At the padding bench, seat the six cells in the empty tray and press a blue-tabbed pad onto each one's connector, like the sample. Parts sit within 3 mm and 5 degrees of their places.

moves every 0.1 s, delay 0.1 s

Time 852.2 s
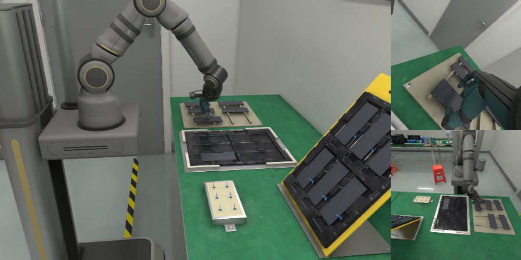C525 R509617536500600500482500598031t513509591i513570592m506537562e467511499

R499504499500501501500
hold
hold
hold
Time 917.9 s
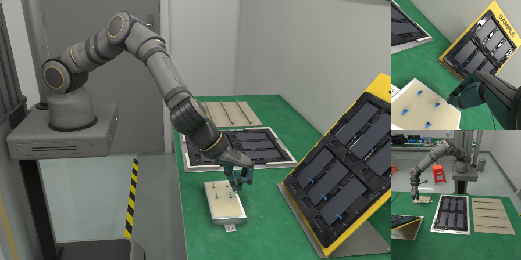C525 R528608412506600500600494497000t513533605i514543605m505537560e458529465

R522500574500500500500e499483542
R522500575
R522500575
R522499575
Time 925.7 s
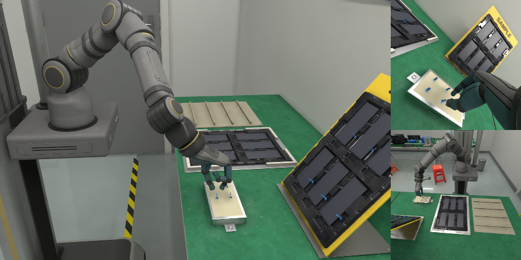C525 R515609411506600499600494497001t513529605i513550606m505537562e454522467

R500514501t500506500i501494500
R500508500t500503499i500497499
Rt500504499i500497499m500500499
Rt501505499i501496499m500500498
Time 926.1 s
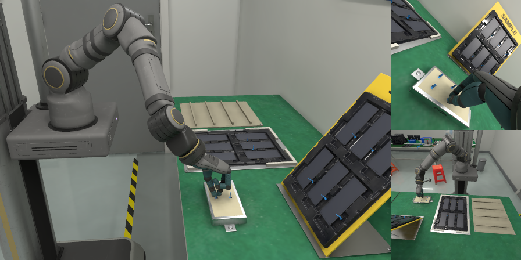C525 R515613411505600500600495498000t512534605i514545605m505537562e455524466

hold
Rm500500498
hold
hold
R501495500
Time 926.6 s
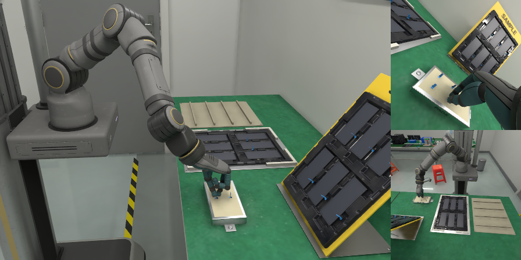C525 R515613411505600500600495498000t513535605i514544606m505537560e455524466

R501489501
R504486505
R508487511
R516490523
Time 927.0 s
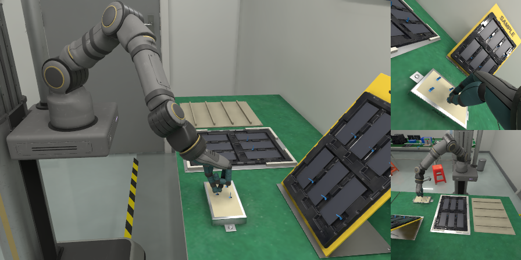C525 R515610412505600500600495498000t513535605i514544606m505537560e454523467

R524493536
R532496548
R536498555
R539500559
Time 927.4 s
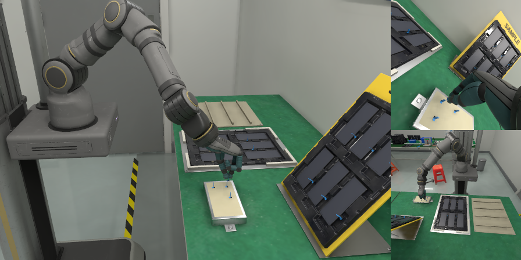C525 R524608425505600500600495498000t513535605i514544606m505537560e454520473

R540500560e507503531
R540501560e508507532
R539502558
R536507554
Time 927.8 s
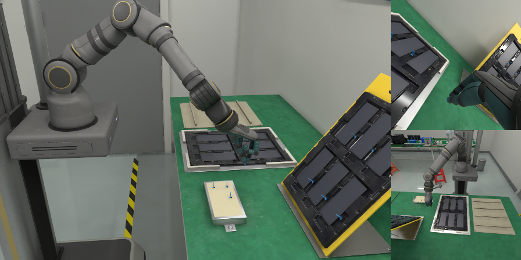C525 R538608446505600500600495498000t513535605i514544606m505537560e457521483

R532511548
R523513536
R516511523
R508507511
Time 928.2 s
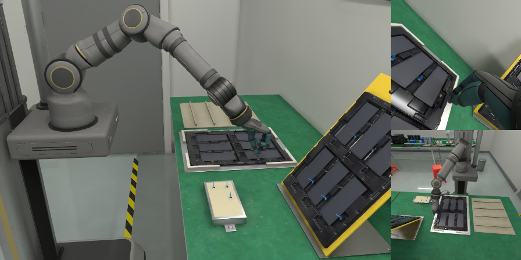C525 R548612462504600500600496498000t513535605i514544606m505537560e460526491

hold
hold
hold
hold
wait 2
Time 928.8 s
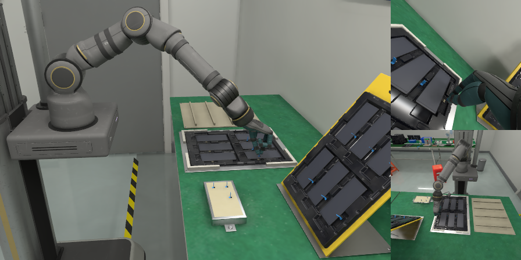C525 R550613464505600500600495498000t513535605i514544606m505537560e461528492

R500504500
R500508500499499499500
R500510500
R500508500
R500505500
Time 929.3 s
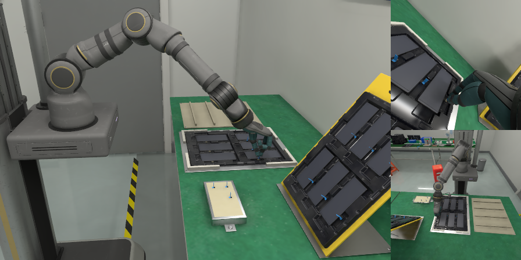C525 R550615464506600500600494499000t513535605i514544606m505537560e461529492

hold
hold
R500500500
hold
